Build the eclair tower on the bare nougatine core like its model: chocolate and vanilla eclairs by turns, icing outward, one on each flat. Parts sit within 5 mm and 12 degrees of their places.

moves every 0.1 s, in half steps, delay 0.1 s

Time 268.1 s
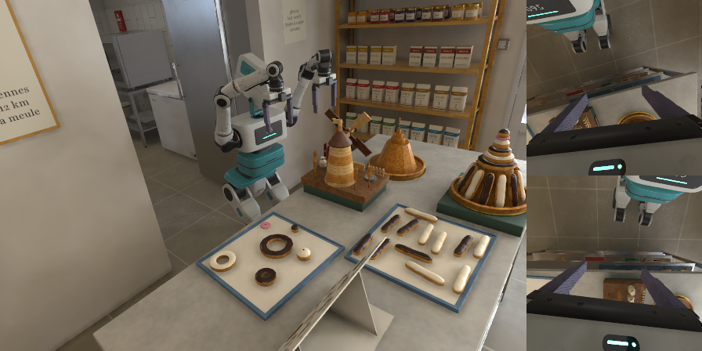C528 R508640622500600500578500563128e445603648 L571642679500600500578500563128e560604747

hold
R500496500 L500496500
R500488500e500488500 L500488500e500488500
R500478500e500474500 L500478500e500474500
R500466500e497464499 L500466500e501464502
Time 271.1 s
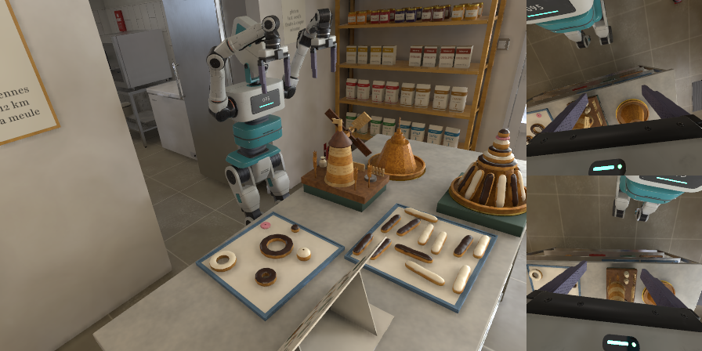C528 R508594622500600500578500563128e445558648 L571597679500600500578500563128e560558748

B500500492
B500500482
B500500472
B500500464
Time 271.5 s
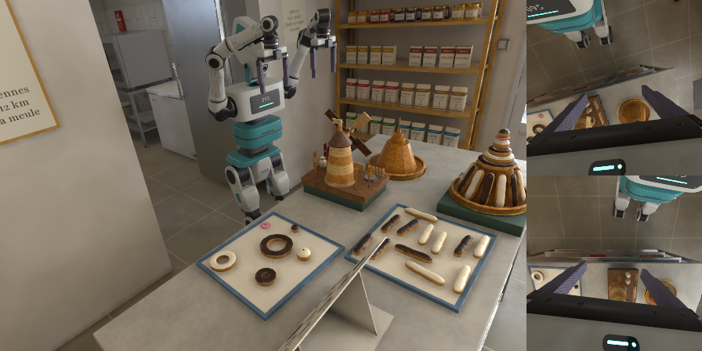C528 R505594621500600500580500560128e441558650 L570597676500600500580500560128e561558743

R497500499 L499500498 B500500456
L499500498 B500500448
B500500440
B500500434
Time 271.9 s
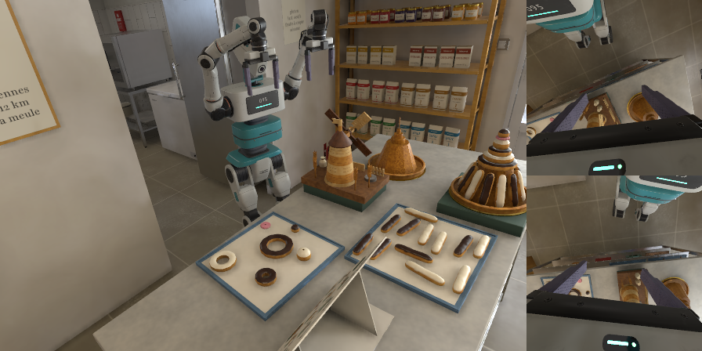C528 R489595618500600500588500548128e429558655 L561597662500600500588500548128e562558729

B500500430
B500500426
B500500422
L497498499 B500500420
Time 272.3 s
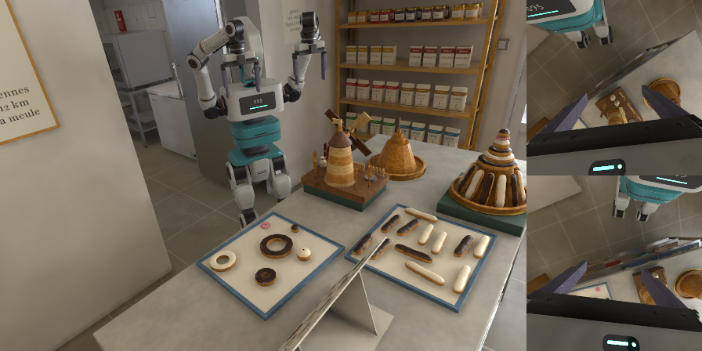C528 R465594616500600500596500527128e414558667 L545597644500600500596500527128e561558708

R497500499 B500500419
B500500420
B500500421
R501498502 B500500424
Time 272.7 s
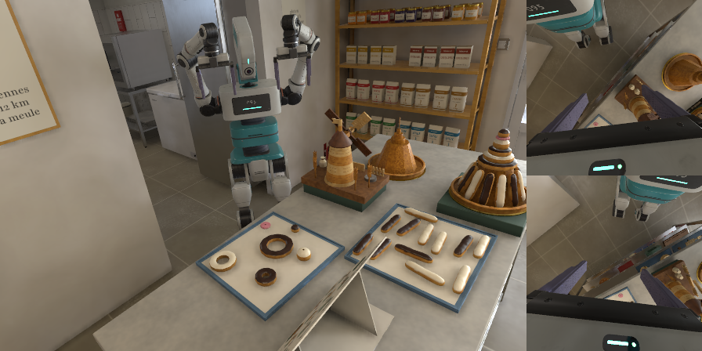C528 R438595621500600500600500503128e401558682 L523596628500600500600500503128e553558687

B500500427
B500500432
B500500437
R502500499 L503500501 B500500444
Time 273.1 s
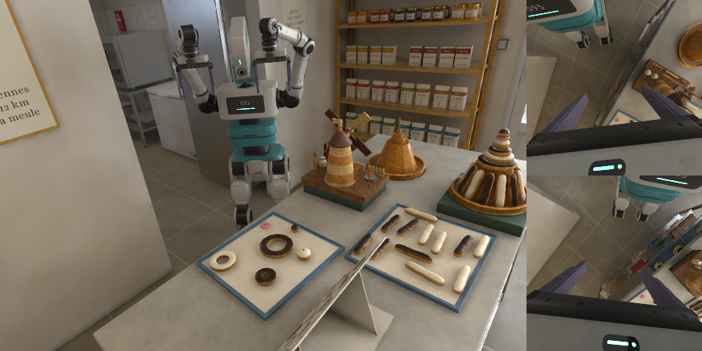C528 R416594631500600500598500481128e394558698 L500596620500600500598500482128e543558671

B500500451
B500500459
B500500467
B500500476
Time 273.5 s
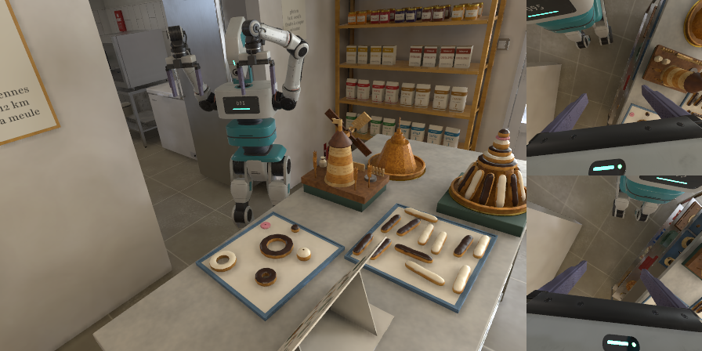C528 R403594640500600500595500468128e391558708 L485596617500600500595500468128e536558662

R502500499 L502500499 B500500486
R504500498 B501500495
B506500498
L502502499 B515500497
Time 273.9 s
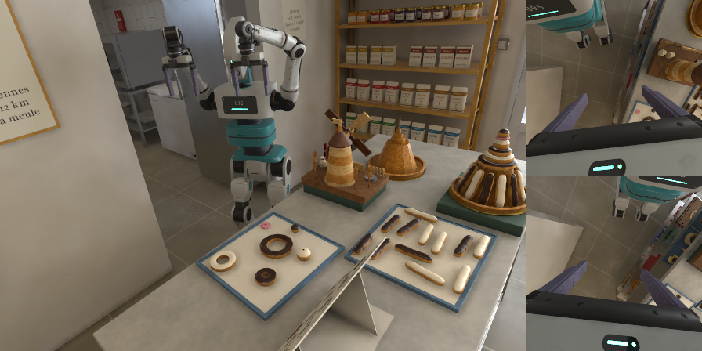C528 R400594642500600500593500464128e390558709 L481596616500600500593500464128e534558660

B526500495
L497502495 B536500493
B544500491
B551499489
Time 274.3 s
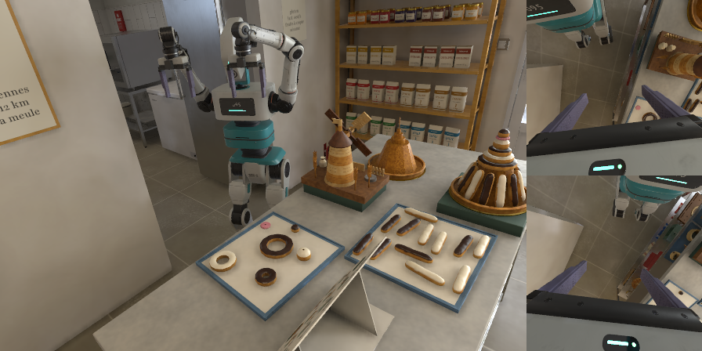C528 R395594632500600500593500463128e385558698 L475596605500600500593500463128e528559645

B558499488
B563499487
B566499487
B567499487
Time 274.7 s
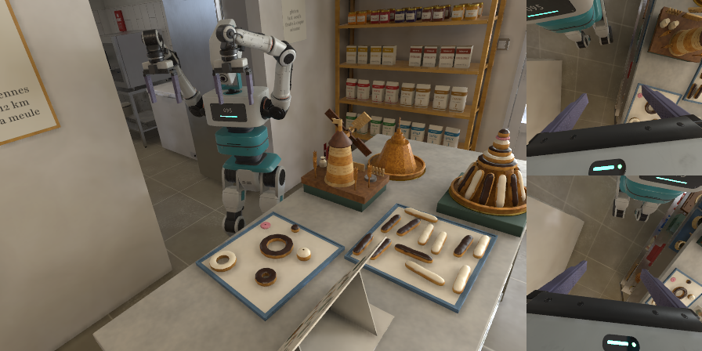C528 R381594611500600500591500459128e373558676 L460596580500600500591500459128e514559618

B567500486
B566500486
B563499487
B558499488
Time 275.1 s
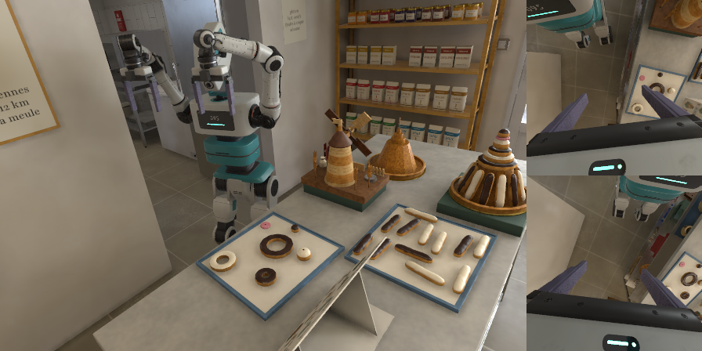C528 R366594587500600500589500455128e361558653 L444597554500600500590500455128e499559589

B552499489
B545500491
B537500493
B527500495
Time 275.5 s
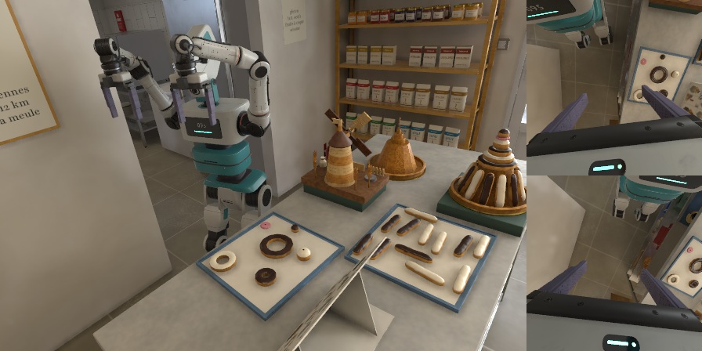C528 R353595570500600500588500453128e351558637 L430597534500600500588500453128e487559570

B517500496
B507500499
B505500506
B510500519
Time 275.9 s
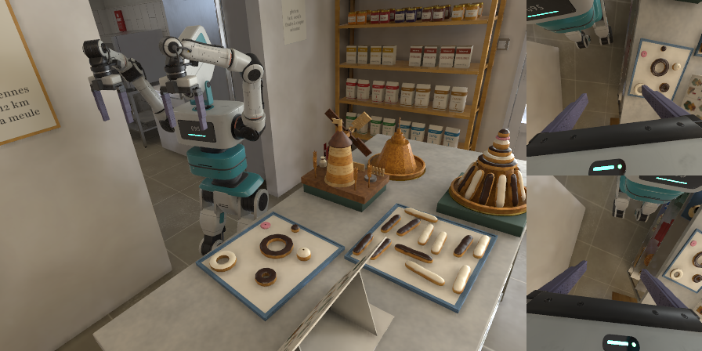C528 R349594565500600500588500452128e349558633 L426597529500600500588500452128e485559565

B519500534
B528501547
R499502494 L502502495 B535502558
B539502566
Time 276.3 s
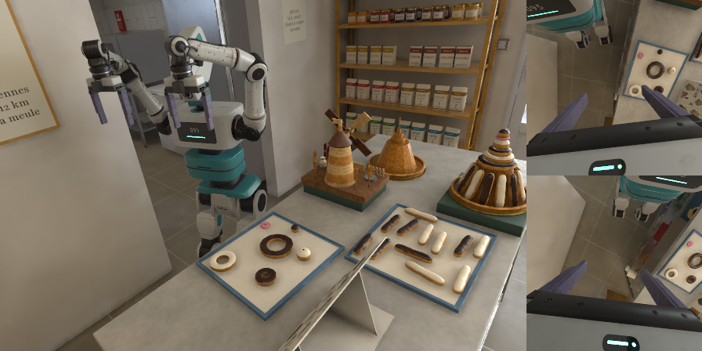C528 R354594548500600500593500462128e345558612 L434596521500600500593500462128e490559563

R504500498 B541502571
B542503572
R502500499 B542503571
B539503567
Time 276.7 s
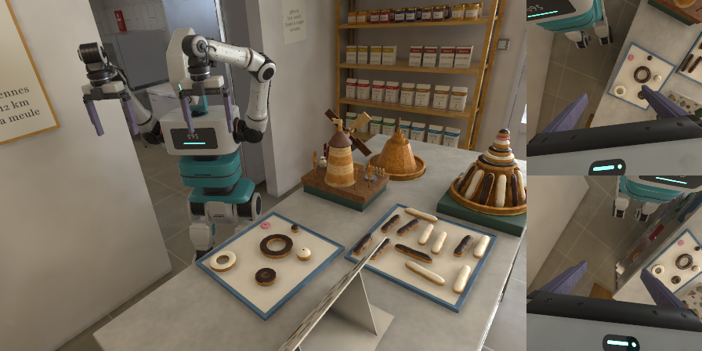C528 R369594517500600500599500483128e347558577 L453596507500600500599500483128e498559561

B534502559
B528501549
R498498505 B521501536
B512501522
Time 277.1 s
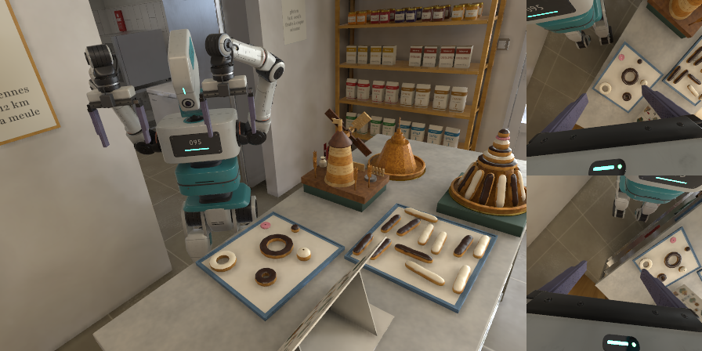C528 R385594495500600500600500500128e352558553 L469597500500600500600500500128e504559560

B504500509
R497498504 L497498504
hold
hold
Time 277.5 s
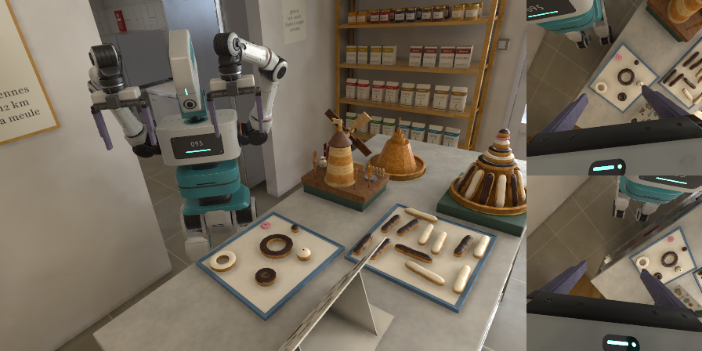C528 R387594493500600500600500502128e352558551 L472596500500600500600500503128e504559561

hold
hold
hold
hold
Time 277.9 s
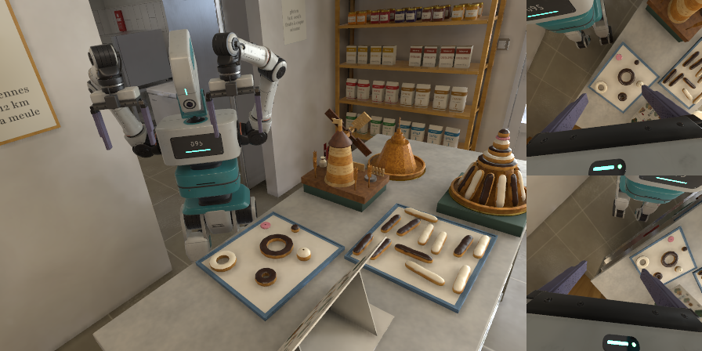C528 R387594493500600500600500502128e352558551 L472596499500600500600500503128e504559560

hold
L504504494497500499500
L505508484495502498500
L507514474493504499500
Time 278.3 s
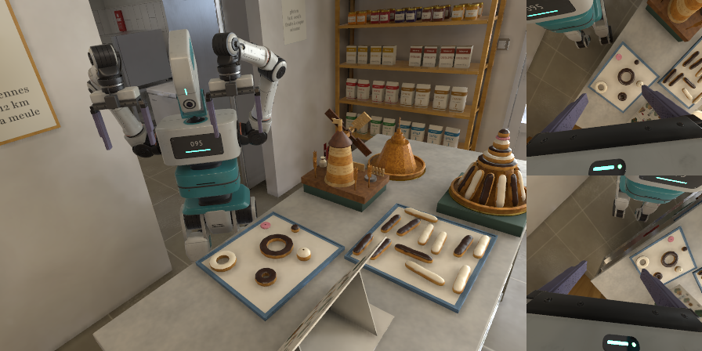C528 R387594492500600500600500502128e352558551 L472597498500600498600500502128e505559560

L509520464490506498500
L513524455487508496500e519514484
L515526445484510495500e523518479
L518528433479512495500e525518478
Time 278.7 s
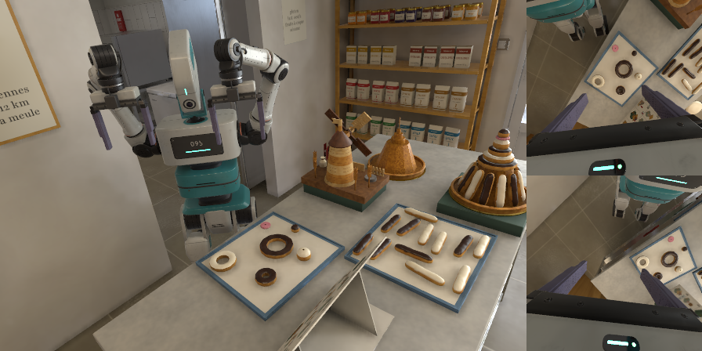C528 R387594492500600500600500502128e352558551 L474601490502599490600497497128e508561557

L518530424477516494500e528520479
L517530418472518494500e530524480
L516528411467520492500e535528480
L513524406464524491500e537532479
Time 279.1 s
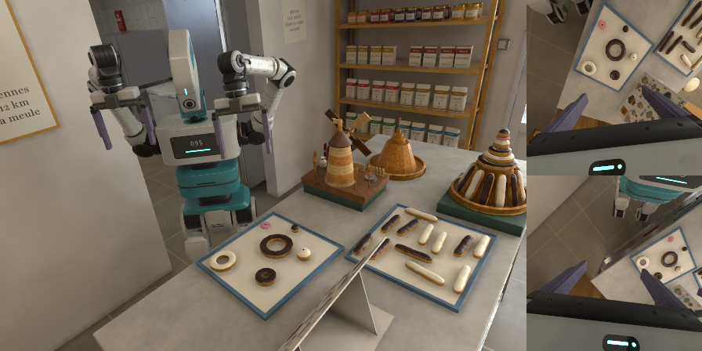C528 R387594492500600500600500502128e352558551 L478608473505596472599491486128e514567552

L511516401462528490500e538536478
L505508399456532488500e541540479
L497496401453534488500e543544483
L488484405449538488500e544546485
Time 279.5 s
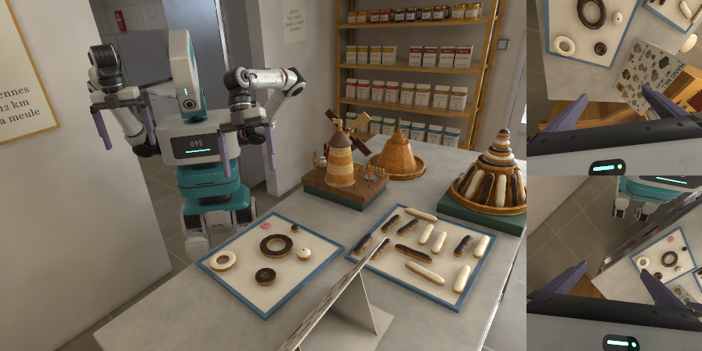C528 R387594492500600500600500502128e352558551 L480611451503583444592476470128e523575547

L480470411445540485500e546550488
L473456424441542485500e546554490
L466444441437542482500e546556495
L461432459436544479500e546558497
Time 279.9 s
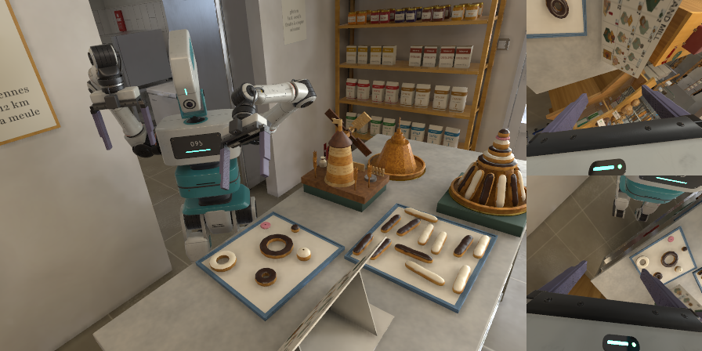C528 R387594492500600500600500502128e352558551 L475604433489554416577451458128e532586545

L459418476431544474500e543558501
L464410487428542469500e537550506
L469416496427540461500
L471428510427538454500
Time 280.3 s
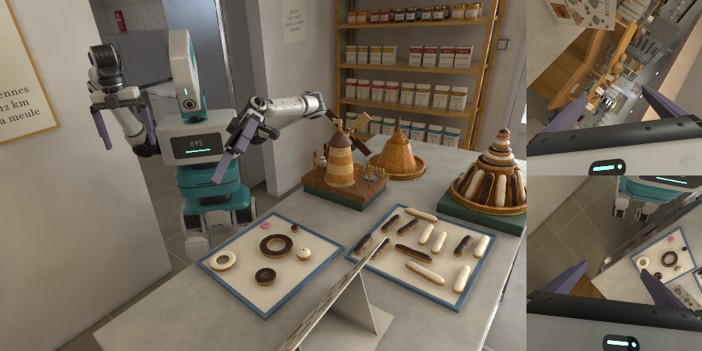C528 R387594492500600500600500502128e352558551 L467586429467512406550418472128e540597545

L468448525430534450500
L464464540433532446500
L463474550434532444500
L466480553435530441500
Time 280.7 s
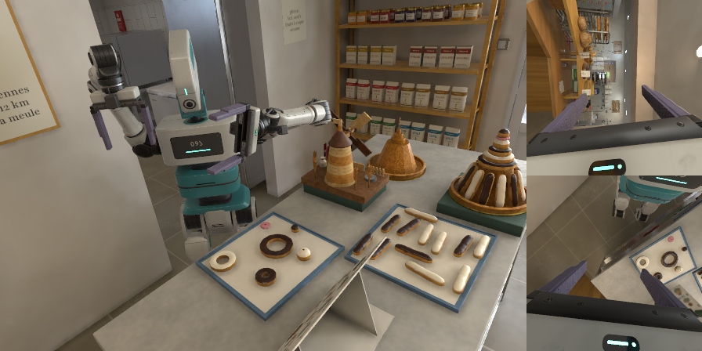C528 R387594492500600500600500502128e352558551 L459576435442484420511401512128e544603547

L471492553437528442500
L474508556440528443500
L479528555444526443500
L487546554448526446500
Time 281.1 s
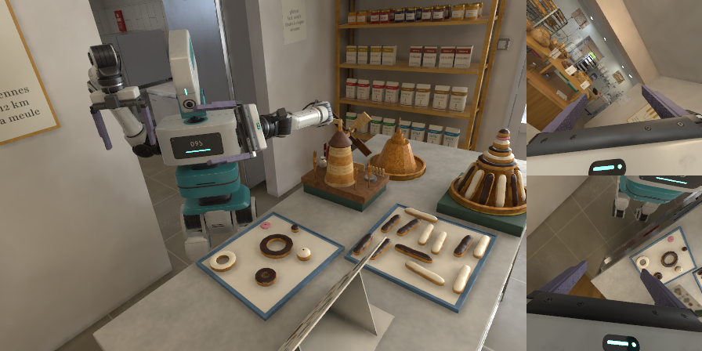C528 R387594492500600500600500502128e352558551 L453576447419482444477421557128e545604549

L495556552453526447500
L503566550459526449500
L508572547464526451500
L516574541469526455500
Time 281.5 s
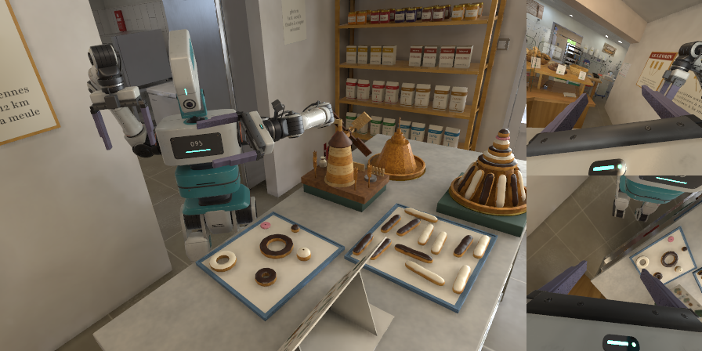C528 R387594492500600500600500502128e352558551 L453589458407501464467458584128e546605550

L523572538472524458500
L527570536477522462500
L530564532481522467500
L530558528487520471500
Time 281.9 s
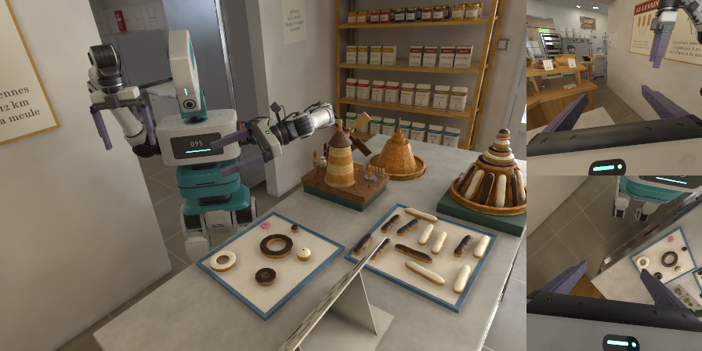C528 R387594492500600500600500502128e352558551 L458604466405523478474486596128e547606550

L527548522489516474500e498492501
L525540519491514478500e499494503
L521532516494512483500e498496501
L517524512496508488500
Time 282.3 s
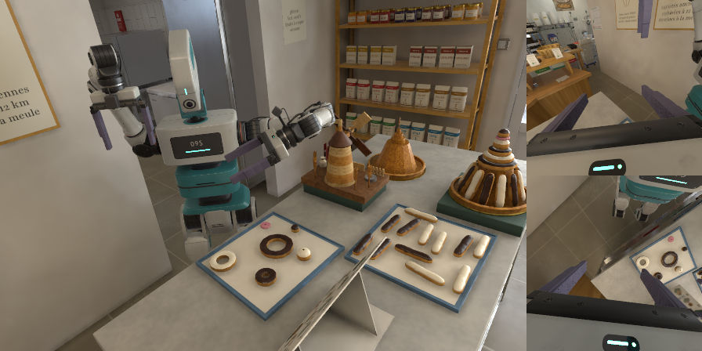C528 R387594492500600500600500502128e352558551 L464614471409538486484498599128e547606550

L511514508498506492500
L504506504
hold
hold
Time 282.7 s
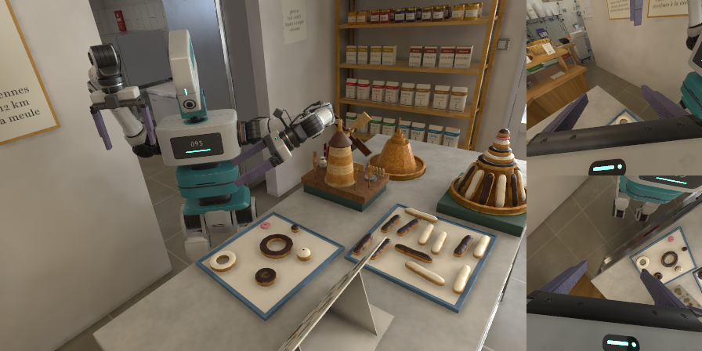C528 R387594492500600500600500502128e352558551 L466617472410542489488500599128e547605550

hold
L518508482
L537516463498500501500
L556526447
L566534440
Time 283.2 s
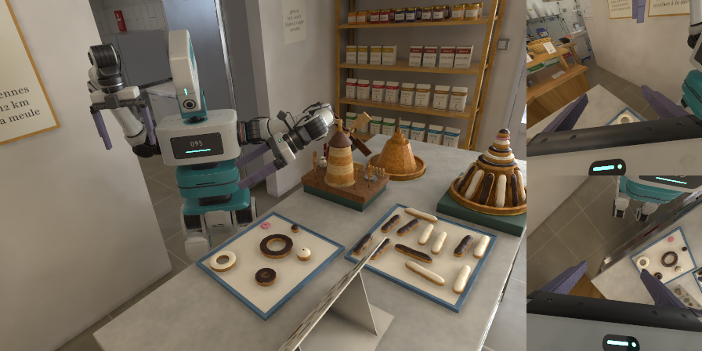C528 R387594492500600500600500502128e352558551 L472619467410542489488500599128e544607546

L572542444
L571546451500500500500
L562542462
L546534472
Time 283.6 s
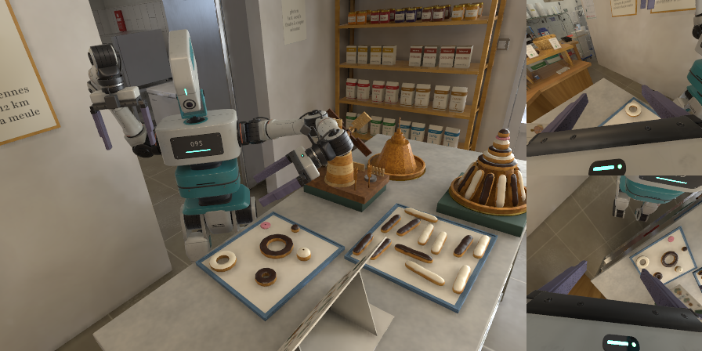C528 R387594492500600500600500502128e352558551 L487629456410542489488500599128e538612536

L524520486499498498500
L507508496
hold
hold
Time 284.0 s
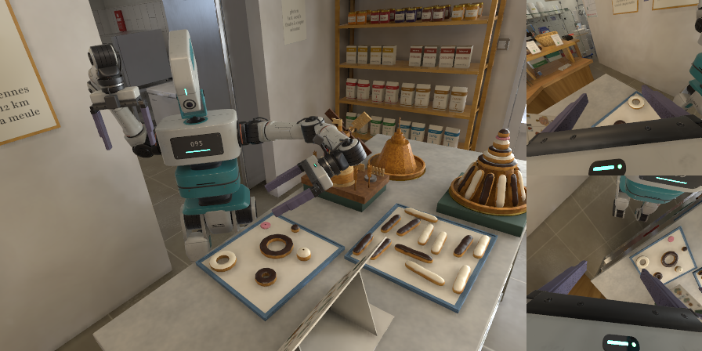C528 R387594492500600500600500502128e352558551 L492632453410542489488501599128e537613534

B500500499
B500500494
B500500484
B500500472
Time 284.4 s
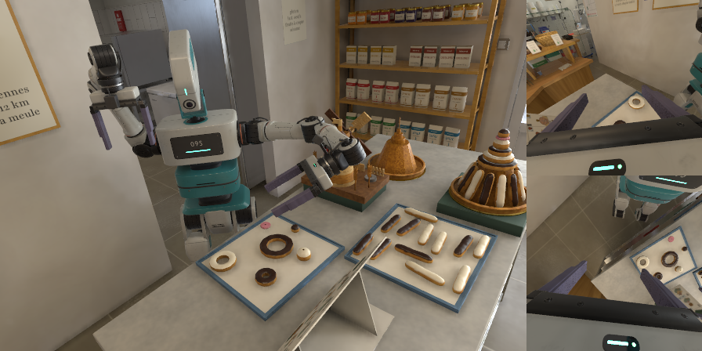C528 R386594493500600500600500501128e351558553 L490632452410542490489501599128e535613531

B500500461
R496500500 L496500497 B500500451
L497500499 B500500442
R498500501 L496500500 B500500435
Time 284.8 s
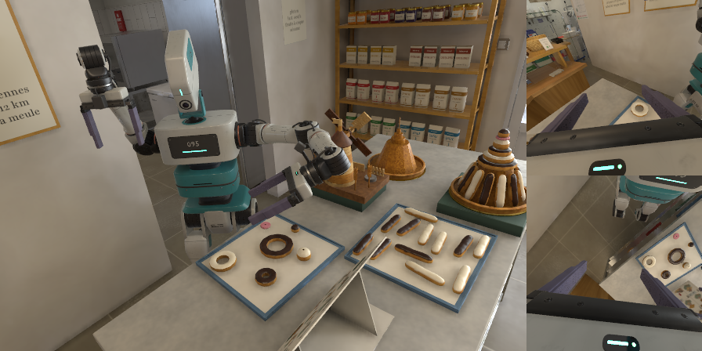C528 R373594498500600500599500488128e345558563 L471632444409542501502501600128e524613515

B500500430
B500500426
B500500423
B500500422
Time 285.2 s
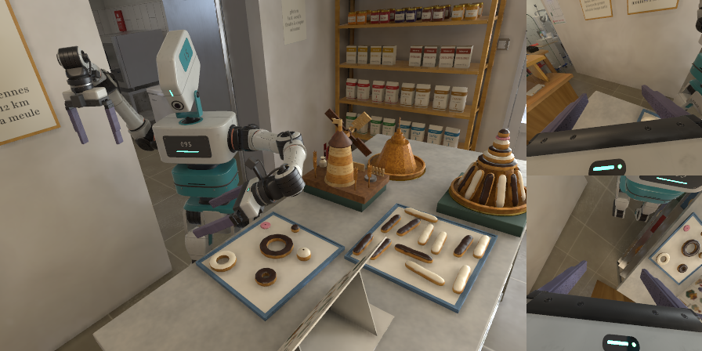C528 R352594511500600500594500467128e340558581 L436632437412542521523500597128e504613494

B500500423
L500498500500500500500 B500500427
B500500432
B500500438
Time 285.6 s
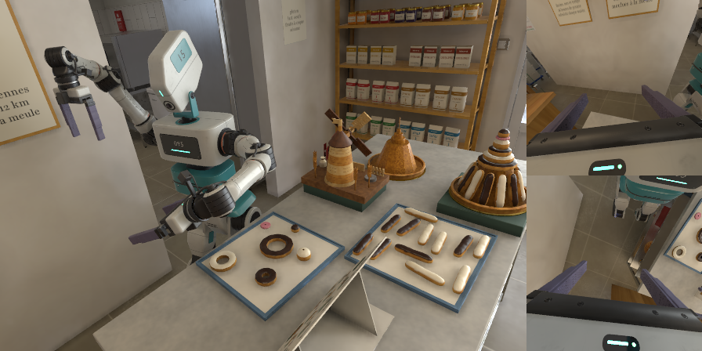C528 R334594529500600500584500447128e338558599 L399632438419542541545500589128e478613478

L502500499 B500500446
B500500456
B500500466
L504500498 B500500476
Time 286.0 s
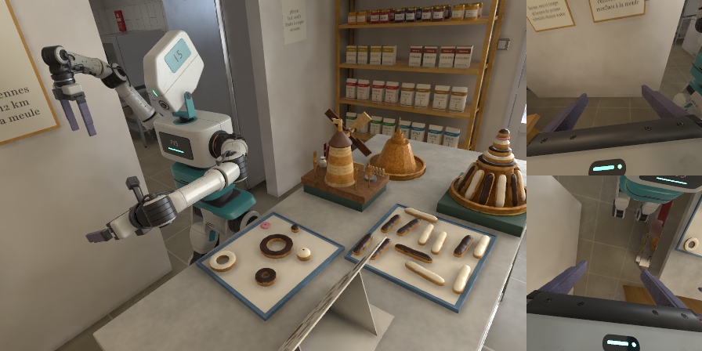C528 R325594543500600500575500434128e339558611 L375632443426542553558500581128e461613472

R502500499 B500500488
R503500496 L504500498 B505500494
B517500491
B533499482
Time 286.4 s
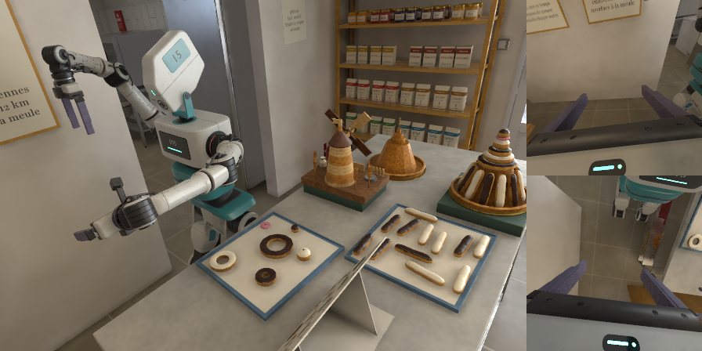C528 R323594546499600500573500431128e338558611 L369632444428542555561501579128e456613468

R491504496 B546499474
R490504498 L490504498 B553499469
B552499469
B545499474
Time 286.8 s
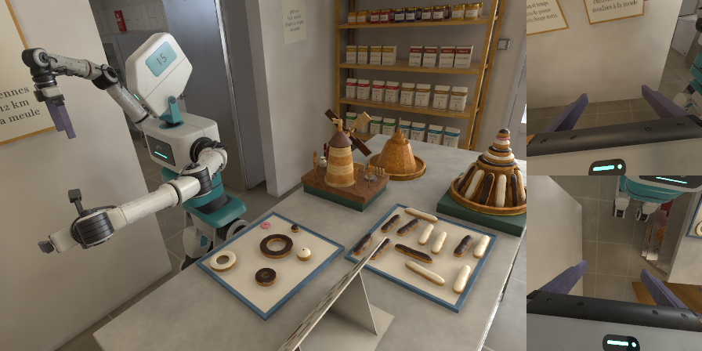C528 R304594539500600500567500426128e324558604 L342632434433542561568500574128e429613451

B533499481
R505498502 L505498502 B516499490
B503500501
B498500512
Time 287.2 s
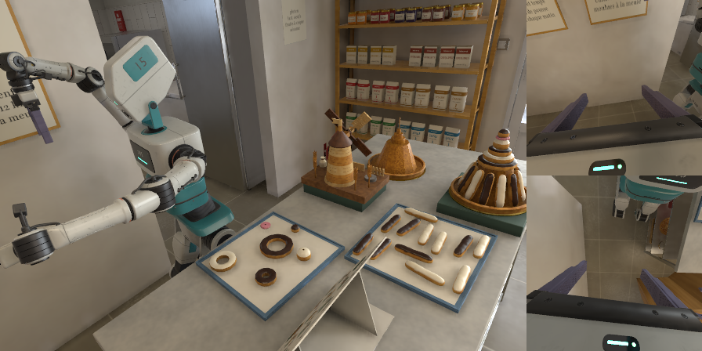C528 R292595536500600500563500422128e318558600 L325633430436542565571500570128e417613444

B499500522
L500502496 B501500531
B502500540
R501500497 B502500548
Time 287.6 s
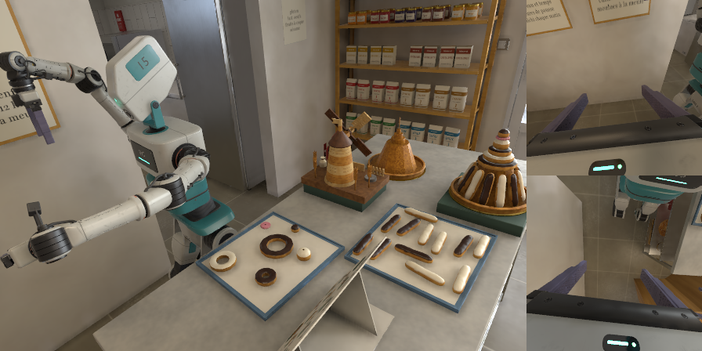C528 R296594529500600500569500427128e316558593 L337632425431542559565500576128e429613446

B502500556
L502500499 B502500563
L502500499 B503500569
B503500573
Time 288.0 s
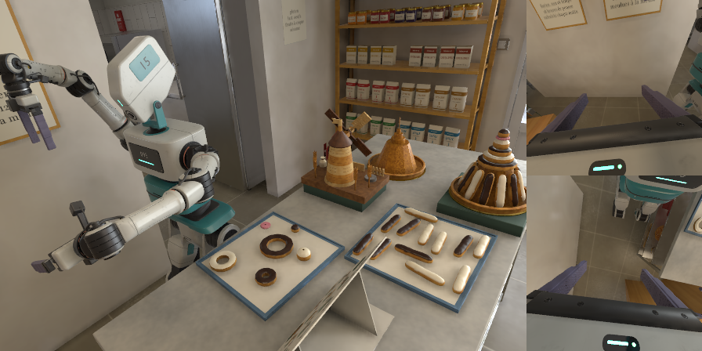C528 R305594511500600500581500441128e313558577 L364632416422542546551500586128e452613454

L502500499500498500500 B503500577
B503500579
R503498501 B503500580
B502501580
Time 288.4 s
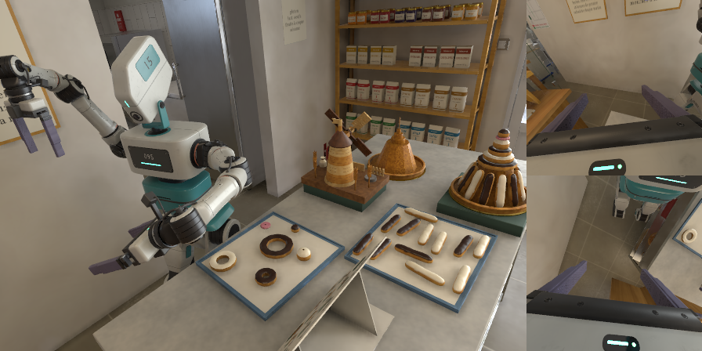C528 R322594491500600500592500461128e314558556 L402632412413542526528500596128e479613470

R500500500 B502501578
B503500575
B503500571
B502500567
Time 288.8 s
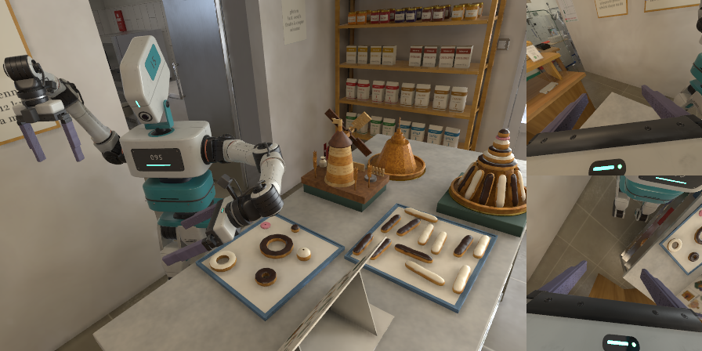C528 R343594475500600500599500484128e320558536 L439632417409542505505501600128e500613491

B502500560
B502500553
B502500545
L497500499 B501500536
